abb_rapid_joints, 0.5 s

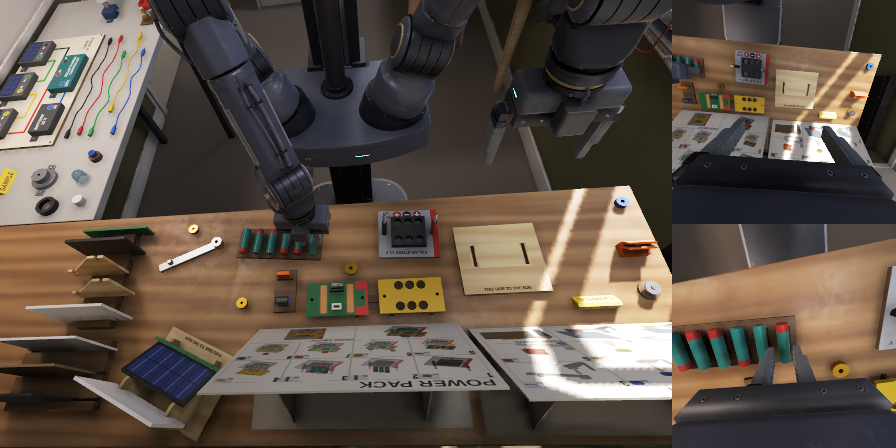R joints -33 47 -16 113 -14 29 38, 394 -69 894, 0 0 -100, 8 100 0, 25. L joints 0 13 4 74 -21 94 2, 449 302 1234, 0 0 -100, 0 100 0, 110. Torso joints 576. Base. Camera 787 77 1659, -49 -10 -87, 0 99 -11
T_ROB_R: MoveAbsJ [-32.7,46.6,-16.0,113.3,-14.3,29.2,38.4], vmax, fine, tool0;
T_ROB_R: g_MoveTo 25.0;
T_ROB_L: MoveAbsJ [0.2,12.9,4.0,74.2,-20.9,94.0,2.5], vmax, fine, tool0;
T_ROB_L: g_MoveTo 110.0;
Set_torso [575.9];
Set_base [0.0,0.0,0.0];

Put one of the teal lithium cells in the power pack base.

T_ROB_R: MoveAbsJ [-31.9,49.8,-16.1,113.2,-14.5,25.8,38.5], vmax, fine, tool0;
